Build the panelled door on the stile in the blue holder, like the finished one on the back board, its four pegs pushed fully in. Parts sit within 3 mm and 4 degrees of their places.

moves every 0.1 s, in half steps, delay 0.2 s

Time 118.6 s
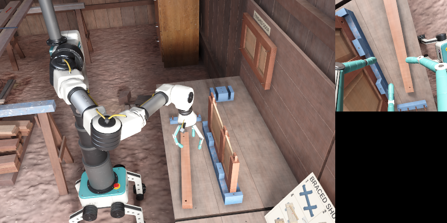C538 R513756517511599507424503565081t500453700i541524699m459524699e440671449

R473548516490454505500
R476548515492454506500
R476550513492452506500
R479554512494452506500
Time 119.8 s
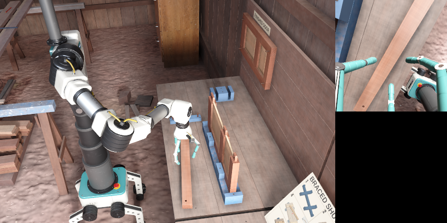C538 R505781521500600500400500501081t500453700i541524699m459524699e446680456

hold
hold
hold
R498496499
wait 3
R499518502e503502503
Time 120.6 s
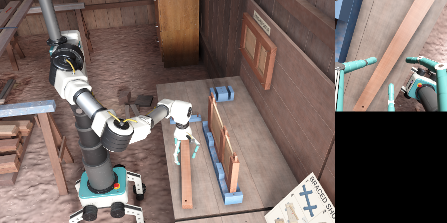C538 R505781521500600500400500501081t500453700i541524699m459524699e446680456

R499536502
R499550502
R499550502
R497544501
R497538501
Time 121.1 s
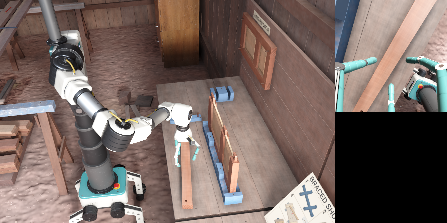C538 R505787521499600500400499501081t500453700i541524699m459524699e447683458

R497528503
R497518501
R497510501
R497504501
